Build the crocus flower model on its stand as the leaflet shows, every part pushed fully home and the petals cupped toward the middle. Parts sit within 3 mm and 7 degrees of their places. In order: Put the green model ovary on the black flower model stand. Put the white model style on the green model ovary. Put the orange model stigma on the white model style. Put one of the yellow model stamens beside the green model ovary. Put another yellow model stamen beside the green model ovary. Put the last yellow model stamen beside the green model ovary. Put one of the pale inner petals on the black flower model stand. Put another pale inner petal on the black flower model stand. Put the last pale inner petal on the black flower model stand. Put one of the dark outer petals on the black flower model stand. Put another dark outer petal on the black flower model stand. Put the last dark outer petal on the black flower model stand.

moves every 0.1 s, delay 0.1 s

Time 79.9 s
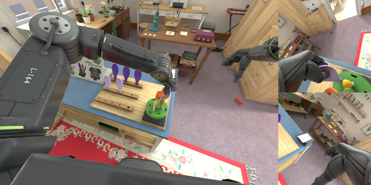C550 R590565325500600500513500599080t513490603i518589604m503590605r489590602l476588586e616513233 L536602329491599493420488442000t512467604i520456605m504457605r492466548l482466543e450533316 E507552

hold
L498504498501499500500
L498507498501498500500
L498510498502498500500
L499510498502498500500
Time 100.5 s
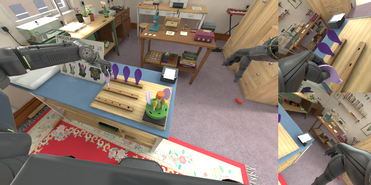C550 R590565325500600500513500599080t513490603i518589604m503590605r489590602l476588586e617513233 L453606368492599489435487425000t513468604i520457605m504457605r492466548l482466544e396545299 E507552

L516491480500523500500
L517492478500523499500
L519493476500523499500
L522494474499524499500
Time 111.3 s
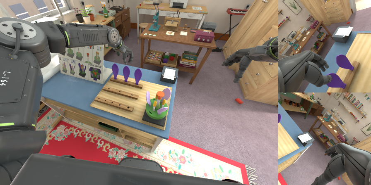C550 R590565325500600500513500599080t513490603i518589604m503590605r489590602l476588586e617513233 L483597387495600493437492423018t513476604i519445605m505446605r491466556l482467550e427535314 E507552

L490521521501478500500e514512506
L492520516501480501500e512511504
L495517510502484501500e509509504
L498511505
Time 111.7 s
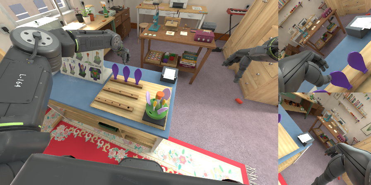C550 R590565325500600500513500599080t513490603i518589604m503590605r489590602l476588586e617513233 L479603395497600492459492409018t513476604i519445605m505446605r491466556l482467550e431541316 E507552

L499505501501496500500
hold
hold
hold
hold
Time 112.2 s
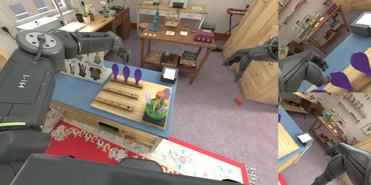C550 R590565325500600500513500599080t513490603i518589604m503590605r489590602l476588586e617513233 L479605396497600493465493407018t513476604i519445605m505446605r491466556l482467550e432542316 E507552

L500501498
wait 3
L499512498499500500500
L498523497
L498530497
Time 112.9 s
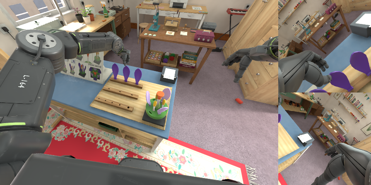C550 R590565325500600500513500599080t513490603i518589604m503590605r489590602l476588586e617513233 L479606396497600493465492407018t513476604i519445605m505446605r491466556l482467550e432543317 E507552

L498529497t500499500i500503500m500502500
L499521497t500496500i500505500m500505500
L499512498
Li500505500m500505500
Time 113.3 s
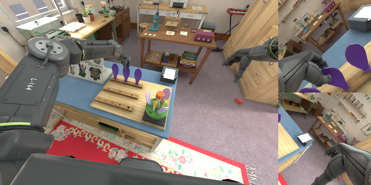C550 R590565325500600500513500599080t513490603i518589604m503590605r489590602l476588586e617513233 L479615395497600492465491407015t513475604i520447605m505448605r491466556l482467550e433548317 E507552

Lt500497501i500505500m500505500
Li500505500m500505500
Lt500496500i500505500m500505500
Lt500494500i500505500m500505500
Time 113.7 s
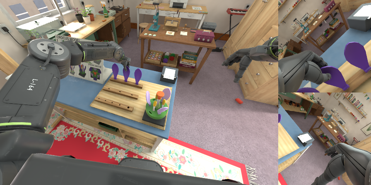C550 R590565325500600500513500599080t513490603i518589604m503590605r489590602l476588586e617513233 L479616395497600492465492407006t513471605i520452606m505453605r491466556l482467550e433549317 E507552

L499499498t500494500
L499490498t500496499i500503499m500502499
L499481498t501489495i499505497m500505496r500500498l500500498
L500473499t502482492i498508496m499508495l501500498e499481498
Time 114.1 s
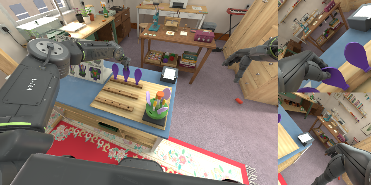C550 R590565325500600500513500599080t513490603i518589604m503590605r489590602l476588586e617513233 L479615395497600492465492407000t513469606i520456606m505456606r491466556l482467550e432548317 E507552

L500473499t502482492m499508495r500500497
L499482499t502482493i497509497m499509496l501499498
L499492498m500509495r500500498
L499498499i497509496r500500498l500500498
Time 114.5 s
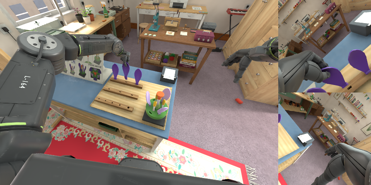C550 R590565325500600500513500599080t513490603i518589604m503590605r489590602l476588586e617513233 L479607395497600492465492407000t513467604i520457605m504457605r492466553l483467548e431543317 E507552

Lr500500498l500500498
hold
L500499497i499509496m500507496r500500498l500500498
L502493488499496500500
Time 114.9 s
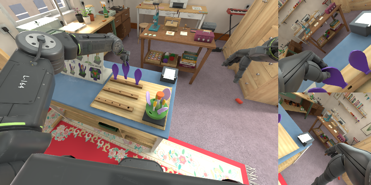C550 R590565325500600500513500599080t513490603i518589604m503590605r489590602l476588586e617513233 L479606395497600492465492407000t513468604i518457605m505458605r492466551l482466546e431543316 E507552

L507486477499492500500e490480493
L518483464499489500500m499508496r500499498l500499499
L529484455499488500500e496473492
L537486450499487500500e503476494
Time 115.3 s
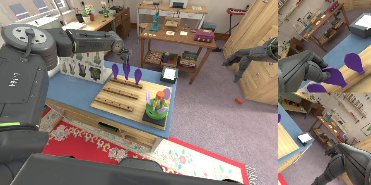C550 R590565325500600500513500599080t513490603i518589604m503590605r489590602l476588586e617513232 L482602389498600491472491404000t513468604i520457605m506457605r492466549l482466544e429537315 E507552

L541488449498486499500e511477496
L542489449498485499500
L543488449498484499500
L542488449498484500500
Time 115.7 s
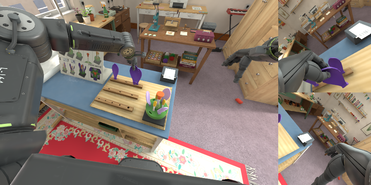C550 R590565325500600500513500599080t513490603i518589604m503590605r489590602l476588586e617513233 L495597371501599490488490401000t513468604i520457605m505457605r492465548l482466543e431530313 E507552

L541489448498485500500e533477495
L540491449498488500500e535478494
L540494451498490499500
L535501459499493499500
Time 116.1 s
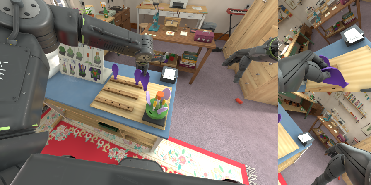C550 R590565325500600500513500599080t513490603i518589604m503590605r489590602l476588586e616513233 L508594355503599489504488401000t513468604i520457605m505457605r492465548l482466543e442522312 E507552

L527507470499495500500
L516507483
hold
hold
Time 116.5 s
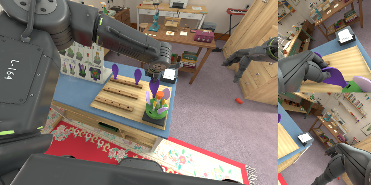C550 R590565325500600500513500599080t513490603i518589604m503590605r489590602l476588586e616513233 L521594342504599488513487402000t513468604i520457605m505457605r492465548l482466543e452521311 E507552

hold
hold
L498502498500499500500
L498503497499498501500
